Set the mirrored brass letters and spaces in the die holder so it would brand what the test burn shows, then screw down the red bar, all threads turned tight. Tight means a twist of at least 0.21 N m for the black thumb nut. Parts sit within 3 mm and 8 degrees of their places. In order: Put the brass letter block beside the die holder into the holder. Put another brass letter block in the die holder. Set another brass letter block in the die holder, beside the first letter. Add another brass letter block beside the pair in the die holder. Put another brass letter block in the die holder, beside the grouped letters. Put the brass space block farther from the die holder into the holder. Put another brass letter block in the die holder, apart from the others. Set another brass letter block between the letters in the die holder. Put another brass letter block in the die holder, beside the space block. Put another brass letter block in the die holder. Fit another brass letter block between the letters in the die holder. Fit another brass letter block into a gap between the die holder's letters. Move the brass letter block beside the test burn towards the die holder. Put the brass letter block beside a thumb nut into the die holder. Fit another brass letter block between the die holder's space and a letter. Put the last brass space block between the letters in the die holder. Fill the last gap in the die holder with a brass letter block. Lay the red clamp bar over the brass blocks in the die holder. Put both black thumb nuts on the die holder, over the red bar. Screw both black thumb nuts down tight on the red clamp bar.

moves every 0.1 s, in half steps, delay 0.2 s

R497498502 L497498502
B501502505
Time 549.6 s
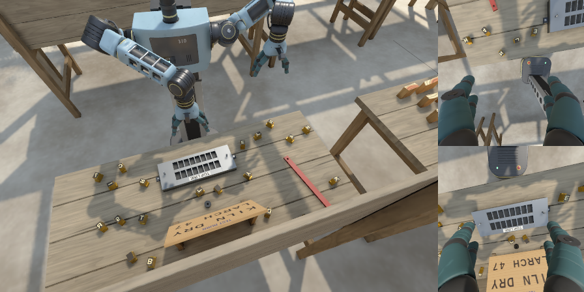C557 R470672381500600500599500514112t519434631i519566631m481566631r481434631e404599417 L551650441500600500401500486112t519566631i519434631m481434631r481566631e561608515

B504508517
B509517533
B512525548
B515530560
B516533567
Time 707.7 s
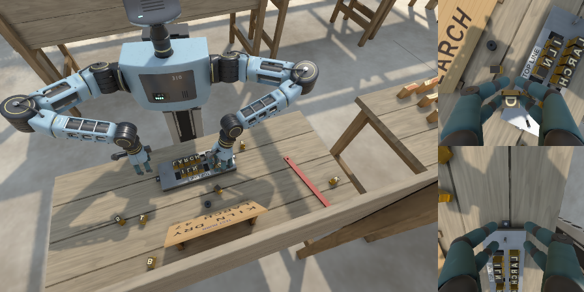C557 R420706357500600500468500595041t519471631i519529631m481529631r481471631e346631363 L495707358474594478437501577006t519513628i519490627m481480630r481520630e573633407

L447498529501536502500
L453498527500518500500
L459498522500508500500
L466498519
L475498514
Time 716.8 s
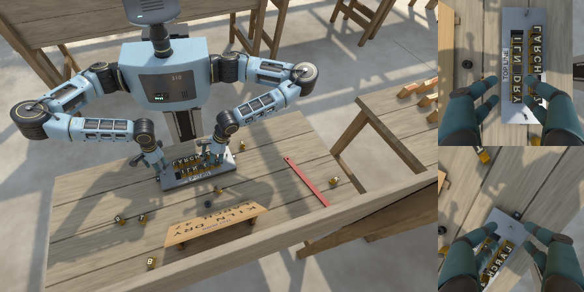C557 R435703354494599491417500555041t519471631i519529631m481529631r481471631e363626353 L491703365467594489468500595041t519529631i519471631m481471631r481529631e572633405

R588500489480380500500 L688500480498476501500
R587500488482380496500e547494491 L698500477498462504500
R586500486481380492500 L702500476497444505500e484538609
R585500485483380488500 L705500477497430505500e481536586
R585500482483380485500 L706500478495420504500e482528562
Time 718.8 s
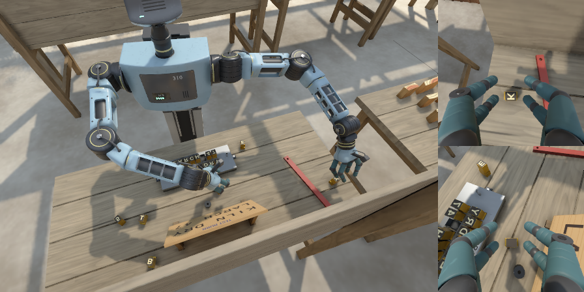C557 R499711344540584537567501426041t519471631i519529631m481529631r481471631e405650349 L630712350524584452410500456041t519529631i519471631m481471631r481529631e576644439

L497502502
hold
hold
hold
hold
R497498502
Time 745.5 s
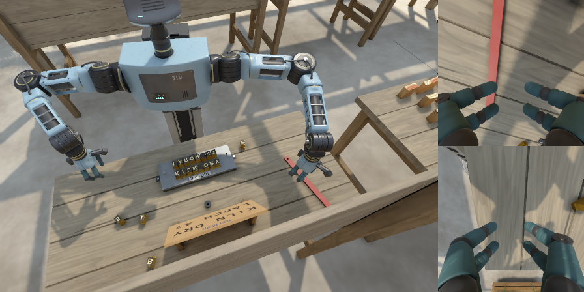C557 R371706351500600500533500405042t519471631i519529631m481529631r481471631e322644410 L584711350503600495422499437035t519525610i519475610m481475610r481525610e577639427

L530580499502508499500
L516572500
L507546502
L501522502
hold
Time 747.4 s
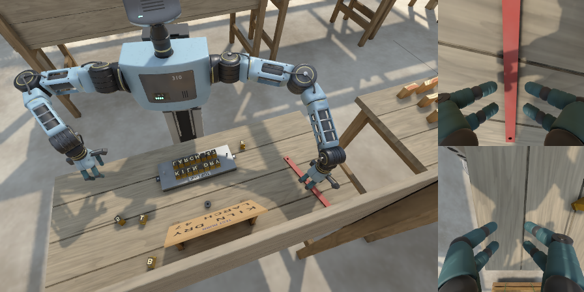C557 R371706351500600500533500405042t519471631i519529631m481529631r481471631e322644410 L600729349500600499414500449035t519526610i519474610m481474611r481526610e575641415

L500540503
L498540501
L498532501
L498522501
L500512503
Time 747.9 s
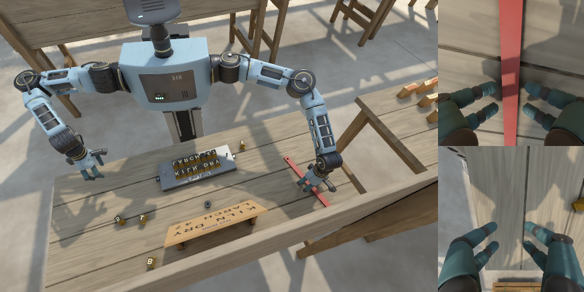C557 R371706351500600500533500405042t519471631i519529631m481529631r481471631e322644410 L600737349500600501414500449035t519526610i519474610m481474611r481526610e574644411

hold
hold
Lt500489499i500511499m500511499r500489499
Lt500497499i500504498m500504498r500496498
Lt500493496i500511494m500510494r500490494
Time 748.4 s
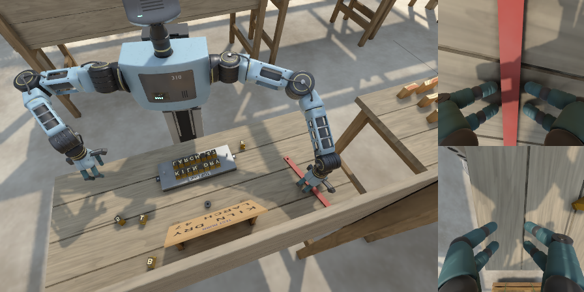C557 R370706351500600500533500405042t519471631i519529631m481529631r481471631e322644410 L600738349500600501414500449035t519525610i519474610m481474610r481525610e574644410

Lt500491493i500515490m500515490r500485490
Lt500490494i500515491m500515491
Li500512493m500512493
Lt500492496
hold
hold
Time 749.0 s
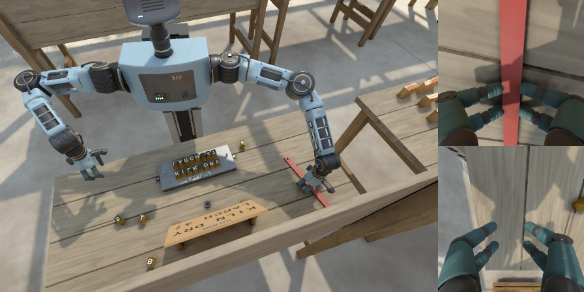C557 R370706351500600500533500405042t519471631i519529631m481529631r481471631e322644410 L599739349500600500414500449018t519517607i519483607m481483607r481517607e574645410

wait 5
L500498503
L500494503
L498492507
L495492516
L487494533
L481494550
L478494563
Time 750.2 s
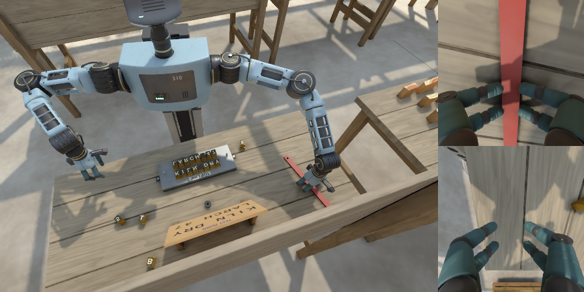C557 R371706351500600500533501405042t519471631i519529631m481529631r481471631e322644410 L599739351500600501414500449018t519517607i519483607m481483607r481517607e574644411

L475494565
L481496553
L486500534
L492500516
hold
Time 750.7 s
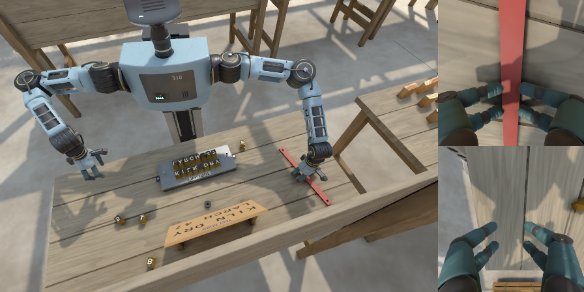C557 R371706351500600500533500405042t519471631i519529631m481529631r481471631e322644410 L595739363500600500414500449018t519517607i519483607m481483607r481517607e576643424

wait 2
Lt500494496i500510494m500510494r500491494
Lt500498499i500503498m500503498r500497498
Lt500501500i500499500m500499500r500501500
Lt500503500i500497500m500497500r500503500
Lt500505500i500495500m500496500r500504500
Lt500507502i500493502m500493502r500507502
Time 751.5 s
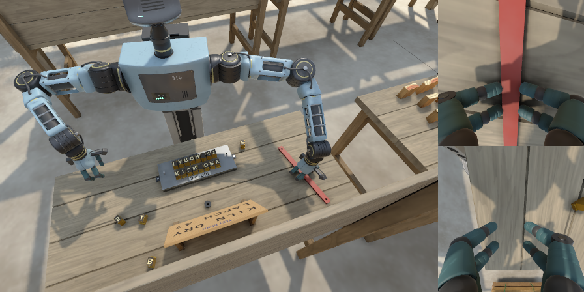C557 R371706351500600500533500405042t519471631i519529631m481529631r481471631e322644410 L595739364500600501414500449021t519518608i519481608m481481608r481518607e576643426

Lt500507503i500493503
Lt500506503i500493503m500495503r500504502
Lt500505503i500494503m500496503
Lr500501501
Lt500504502m500497502
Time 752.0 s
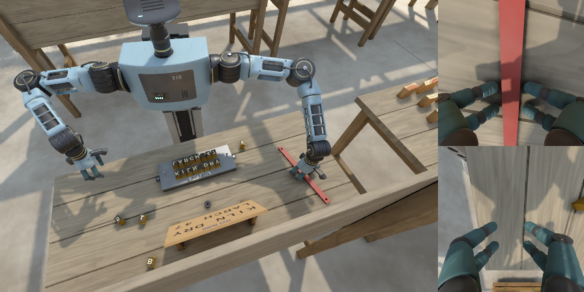C557 R370706351500600500533500405042t519471631i519529631m481529631r481471631e322644410 L595738364500600500414500449034t519525609i519475609m481475609r481525609e576643426

Lt500504502
Li500496502
L501502502
L501494502
L501472502
L500444503m500499500
L501422504t500499499i500502499m500503499r500498499
L498418504t500495498i500508497m500507497r500493498
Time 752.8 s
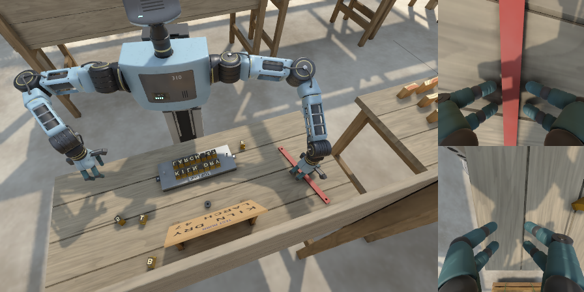C557 R371706351500600500533501405042t519471631i519529631m481529631r481471631e322644410 L595737364500600501414500449039t519528612i519472612m481473611r481526610e577643427

L500440503t500498499i500503499m500502499r500498499
L498464501t500496498i500506497m500506497r500496498
R500500500 Lt500501500i500497500m500497501r500504502
Li500497500m500497501r500504502
hold
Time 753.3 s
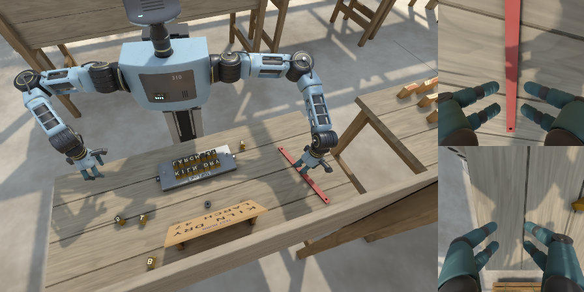C557 R370706351500600500533500405042t519471631i519529631m481529631r481471631e322644410 L595723364500600500414500449031t519524610i519477610m481477609r481522609e577642433

Lt500501500
Lr500501500
hold
B501502505
B502505513
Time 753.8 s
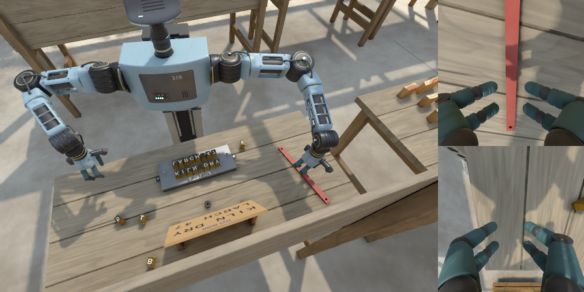C557 R371706351500600500533500405042t519471631i519529631m481529631r481471631e322644410 L595722364500600501414500449035t519526610i519474610m481475610r481525610e576642433

B503509523
B504513532
B505517541
B506521550
B506524557
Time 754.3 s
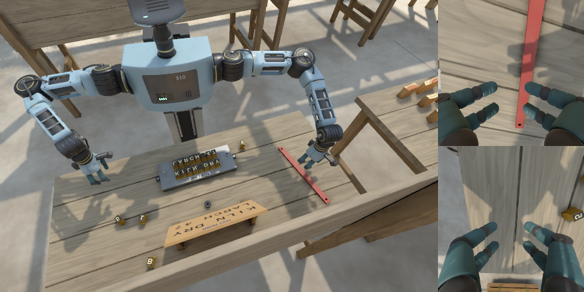C557 R379706346500600500538500408042t519471631i519529631m481529631r481471631e328644401 L602722372500600501417500444035t519526610i519474610m481474610r481526610e580642440

B507526564
B507528569
B508530574
B508532578
B509533581
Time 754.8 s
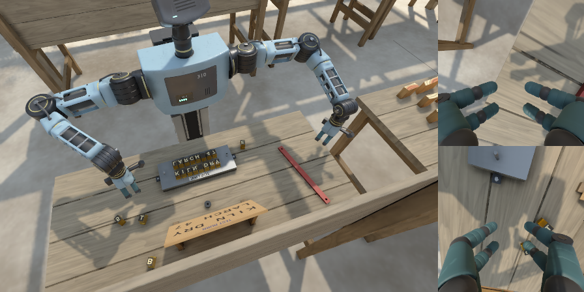C557 R415706332500600500558500418042t519471631i519529631m481529631r481471631e353644375 L627722407500600501432500427035t519526610i519474610m481474610r481526610e590642469

B509533582
B509533582
B508533581
B508533579
B508532576
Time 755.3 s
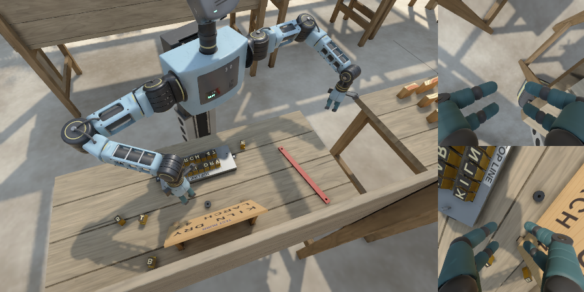C557 R462706326499600500577501437042t519471631i519529631m481529631r481471631e394644349 L646723455499600500454500411035t519526610i519474610m481474610r481526610e593642509

B508530572
B507527567
B507524561
B506521554
B505518546
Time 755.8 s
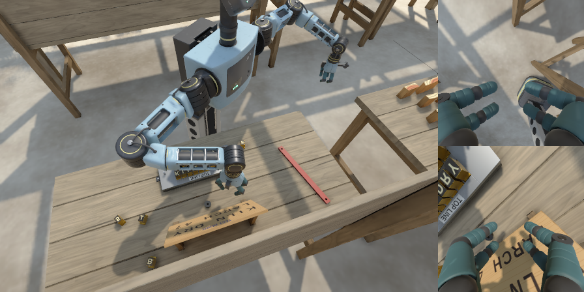C557 R510706334499600500592501461042t519471631i519529631m481529631r481471631e438644337 L651723509499600500480500402035t519526610i519474610m481474610r481526610e585642545

B504515537
B504512528
B503508518
B501503509
hold
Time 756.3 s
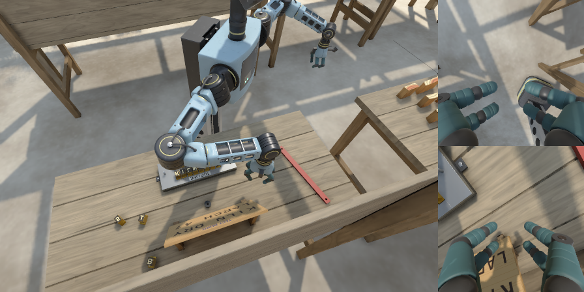C557 R539706346499600500598501479042t519471631i519529631m481529631r481471631e464644335 L645723544499600500499500400035t519526610i519474610m481474610r481526610e576642565

hold
hold
hold
hold
Rt500499500i500501500m500501500
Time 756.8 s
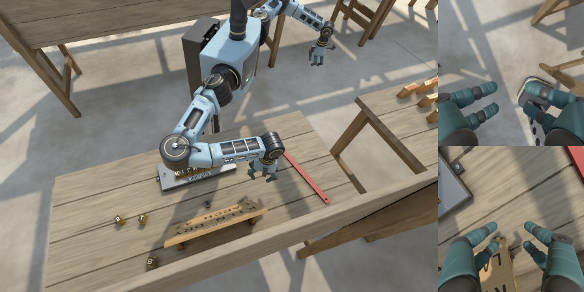C557 R541706347500600500598500480042t519471631i519529631m481529631r481471631e466644335 L644722547499600500500500400035t519526610i519474610m481474610r481526610e575642566

Rt500493502i500508502m500508502r500493502
Rt500481503i500520503m500520503r500480503
Rt500472501i500531501m500531501r500469501
Rt500473498i500530498m500530498r500470498
Rt500481497
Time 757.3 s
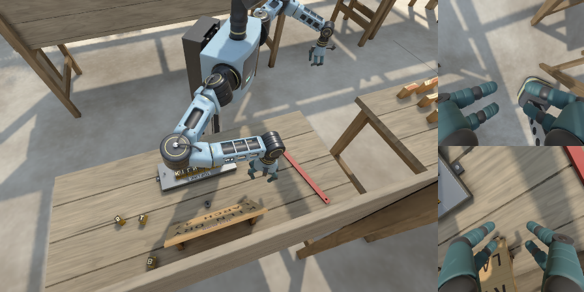C557 R542706347500600500598500480057t519463633i519536633m481536633r481464633e466644335 L644722547499600500500500400035t519526610i519474610m481474610r481526610e575642566

hold
hold
hold
R500500500500502500500r500499500 L497484500
R506500498500508500500t500506500i500494500m500494500r500506500 L497468500
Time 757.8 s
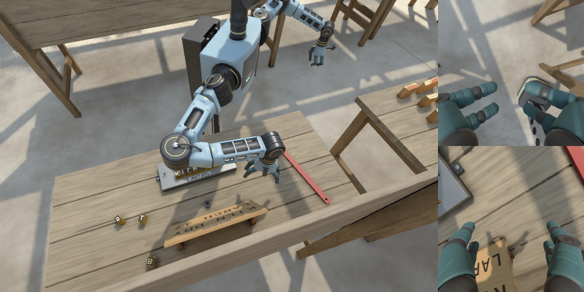C557 R542706347500600500598500480112t519434631i519565631m481565631r481435631e467644335 L644722547499600500500500400035t519526610i519474610m481474610r481526610e575642566

R522500496500522500500t500512500i500488500m500488500r500512500 L497450500
R539502492500540500500t500512500i500488500m500488500r500512500 L496444498
R566504487500564500500t500511500i500489500m500489500r500511500 L494458489500496500500
R585504482499586498500t500511499i500489500m500489500r500511500 L490476477500490500500
R605504479499602498500t500511494i500489496m500489496r500511496 L481492456500482500500
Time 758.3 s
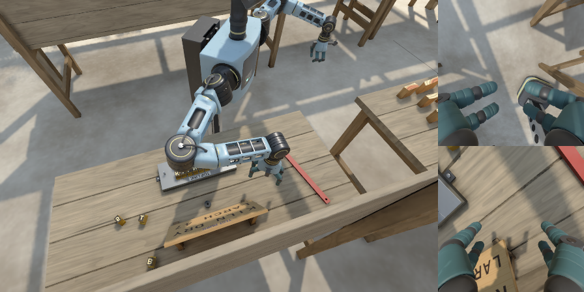C557 R545706347499600500595501469095t519445631i519556631m481556632r481444631e471642333 L644716547500600500501500400035t519526610i519474610m481474610r481526610e573641567

R615506479499614498500t500512488i500489491m500489491r500511491 L470496435500474500500
R620506478499618498500t500516483i500486485m500486485r500515485e625466491 L456498408498464501500
R621506476498622497500t500514486i500485484m500485484r500515484 L444498383498454501500
R623504475498622497500t500510490i500488487m500488487r500512487 L432498358498444501500
R623504475498622497500t500503496i500494493m500495493r500505493 L424498338498436501500
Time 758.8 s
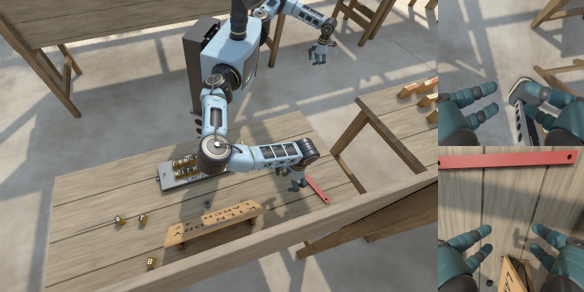C557 R567708342498600501549501413058t519464620i519539624m481539624r481461624e495635328 L640713536500600501515501401035t519526610i519474610m481474610r481526610e572641568

R624504477498620497500t500501498i500497496m500497496r500503496 L419498325498432501500
R623506475498620497500i500499500m500499500r500501500 L417500319498428501500e585492449
R617512477498614497500t500503499i500496499m500496499r500504499 L416500317498428501500e600490430
R606522480498604497500t500501500i500499499m500499499r500501499 L416500317497428500500e610486404
R585546485498584497500t500502500i500498499m500498499r500502499 L413498317497428500500e613488381
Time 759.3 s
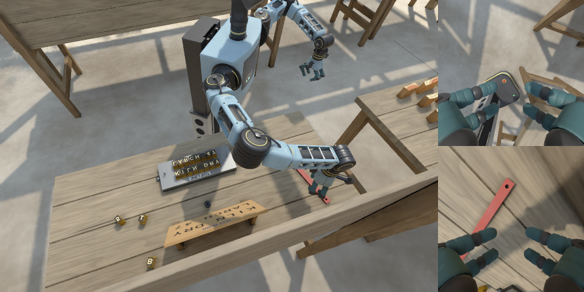C557 R597709337498600501453500411037t519474610i519527612m481527612r481473612e521633333 L623713498500600501562501422035t519526610i519474610m481474610r481526610e582641563

R561570488498564497500t500503499i500495498m500495498r500504498 L413498317497426500500e610494355
R537586492498540497500t500499500i500501499m500500499r500499499 L413500317497426502500e597500335
R518586494498522497500 L413500314497428502500e581504318
R505564496m500503500 L413500314497428502500
R499536498i500501500 L413498314497428500500
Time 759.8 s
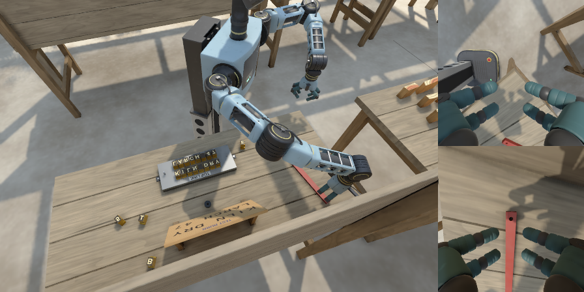C557 R613722334499600501415500447032t519476610i519524610m481524610r481476610e540641344 L606713459500600501594500466035t519526610i519474610m481474610r481526610e605638537

R497514500 L411498318497428500500
L415498323497430500500
R497500502500500500500 L422498335496434501500
L430498352496440501500
L440504377496450501500
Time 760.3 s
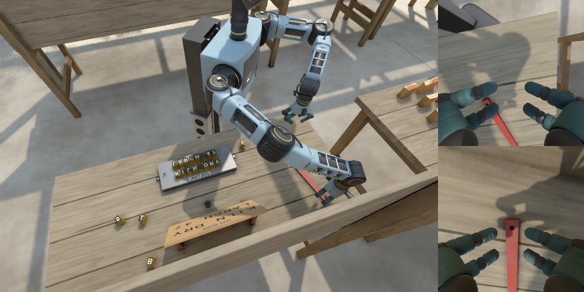C557 R613729333500600500414500449035t519475610i519526610m481526610r481474610e542646346 L589713420500600502598499518035t519526610i519474610m481474610r481526610e612642495

L452514403497462500500
L466540430497472500500
L479564453497482500500
L489576476497490500500
L494574489
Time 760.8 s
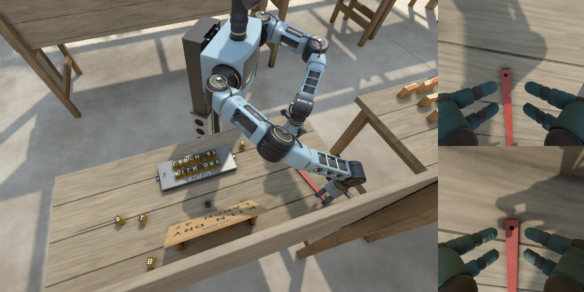C557 R613729333500600500414500449035t519475610i519526610m481526610r481474610e542646346 L578717397500600501588500548035t519526610i519474610m481474610r481526610e602646469

L499552498
hold
L498508501
hold
R497498502
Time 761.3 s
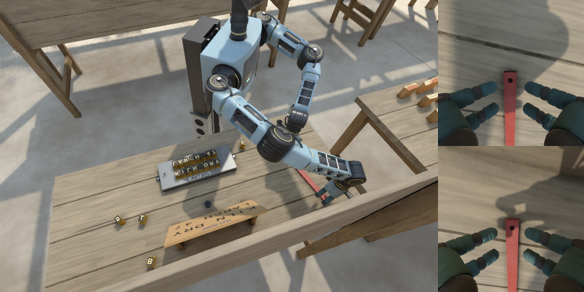C557 R613729333500600500414500449035t519475610i519526610m481526610r481474610e542646346 L577728394500600500586500551035t519526610i519474610m481474610r481526610e598653465

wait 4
L499498506
hold
hold
hold
R497502502 L498504504
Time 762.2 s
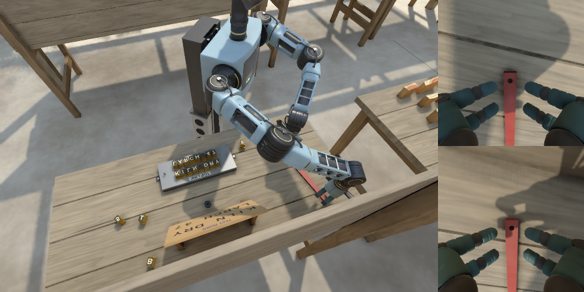C557 R613729333500600500414500449035t519475610i519526610m481526610r481474610e542646346 L577729394500600500586500551035t519526610i519474610m481474610r481526610e598653465

R495510504 L497512502500498500500
R495522504 L496524501
R495532504 L496534501
R498538504 L497540502
R498540504 L497540502
R498532504 L500532503
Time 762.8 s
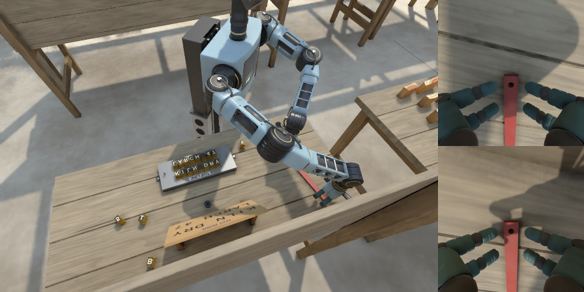C557 R613732333500600500414500449035t519475610i519526610m481526610r481474610e543648347 L577732394500600500586500551035t519526610i519474610m481474610r481526610e597655465

R497522502 L498524504
R497510502
L500508503
hold
Rt500511499i500489499m500489499r500511499 Lt500489499i500511499m500511499r500489499
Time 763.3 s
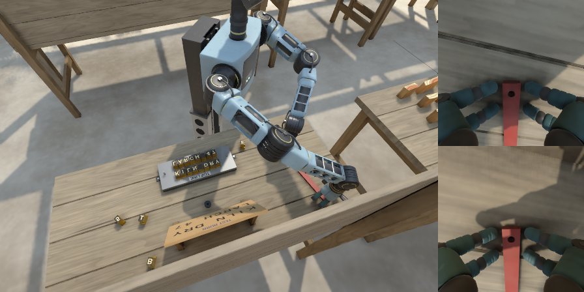C557 R613738333500600500414500449035t519474610i519525610m481525610r481474610e544652349 L576738394500600500586500551035t519526610i519475610m481475610r481526610e595658464

Rt500503498i500496498m500496498r500504498 Lt500496498i500506497m500506497r500494497
Rt500507496i500489494m500489494r500511494 Lt500492495i500513493m500513493r500487493
Rt500509493i500485490m500485490r500515490 Lt500490493i500515490m500515490r500485490
Rt500510494i500485491m500485491r500515491 Lt500491495i500513492m500513492r500487492
Rt500509495i500488493m500488493 Li500511494m500511494
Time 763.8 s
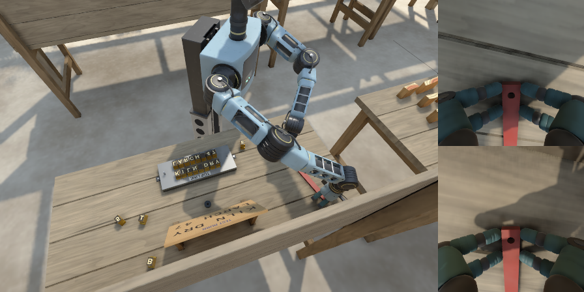C557 R613739333500600500414500449021t519481607i519518607m481518607r481482607e544652349 L577739394500600500586500551020t519519607i519483607m481482607r481518607e595659464

Rr500513492 Lr500488493
Ri500488493m500488493
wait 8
L497500500
R497496502 L497498500
R497490502 L497490500
R497480502 L498480501
R497464502 L498464501
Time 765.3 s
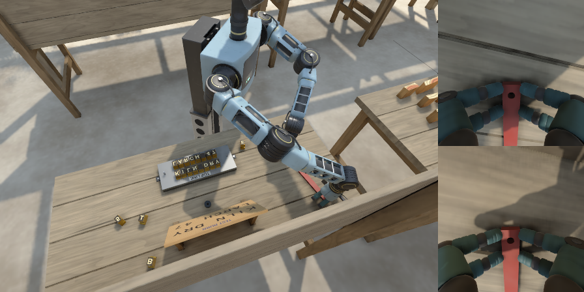C557 R613739334500600500414500449018t519482607i519517607m481517607r481483607e544652349 L577739394500600500586500551018t519518607i519483607m481483607r481517607e595659464

R497450505 L498452504
R497438505 L497444505t500493496i500512492m500512492
R497436505 L498438504
R497434502 L500436503e510462500
R498434504 L500434503500500500500e511462504
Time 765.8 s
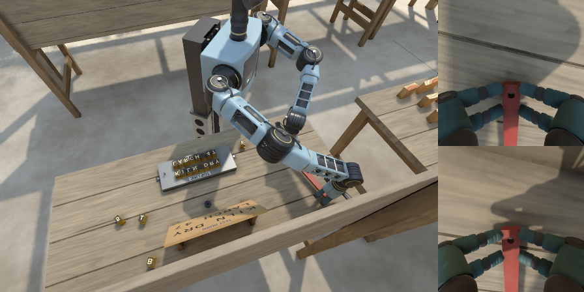C557 R613730333500600500414500449018t519483607i519517607m481517607r481483607e542648346 L576731394500600500586500551018t519517607i519483607m481483608r481517607e597655465

R497434502 L500434503
R495434504 L498434504
R490434503498502501500e491464492 L498434507500502500500e506482501
R481434502498506501500e483462488 L496436508500508500500e508472507
R463438498500514500500t500507496i500487491m500487491e464460477 L495438514500514500500
